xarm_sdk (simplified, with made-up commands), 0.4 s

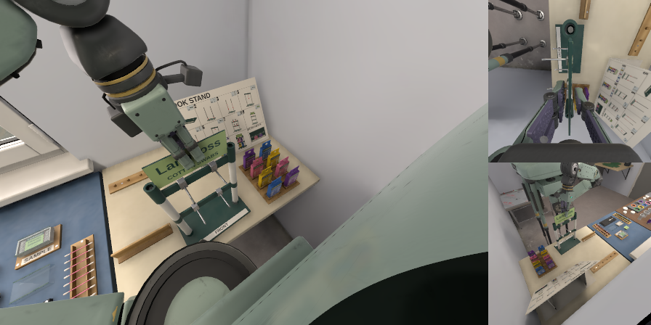R 464 -72 351, 2 -20 -98, 100 7 0, 17. Base. Camera 220 -42 591, 53 -35 -77, -56 -83 0
arm.set_servo_cartesian([463.5, -71.8, 351.3, 179.8, 11.8, 93.8])
arm.set_gripper_position(123)
base.move(0.0, 0.0, 0.0)

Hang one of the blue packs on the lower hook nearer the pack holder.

arm.set_servo_cartesian([463.1, -69.6, 363.9, 179.8, 11.8, 93.8])
arm.set_gripper_position(127)
base.move(-0.2, 0.1, 0.0)
